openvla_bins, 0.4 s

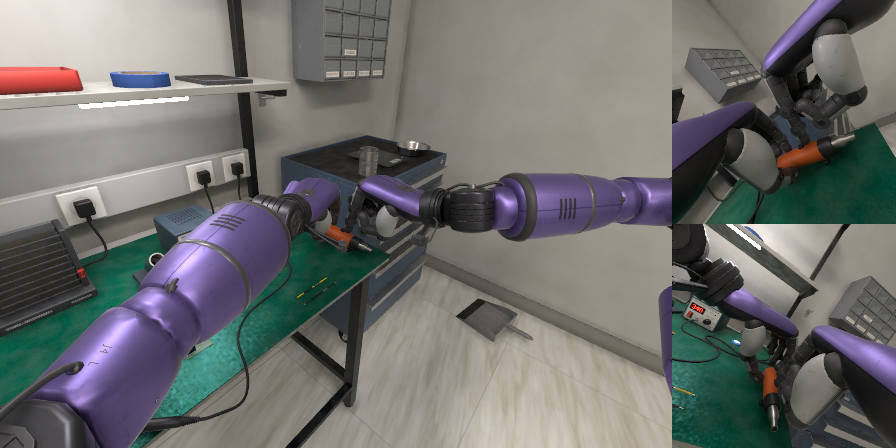R 44 9 871, -48 52 71, -50 -82 27, 0, tips 37 78 140, 30 83 218, 11 76 130, -17 70 116, -39 68 105. L -26 9 916, 8 48 87, -28 85 -44, 40, tips 26 -50 217, 37 -111 219, 7 -120 219, -22 -111 213, -48 -114 191. Camera 502, 4 -87 -49

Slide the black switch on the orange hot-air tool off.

138 125 116 128 128 128 0 128 128 128 128 128 128 128 128 128 128 128 128 128 128 128 128 128 128 128 128 128 37 128 128 128 128 128 128 128 128 128 128 128 128 128 128 128
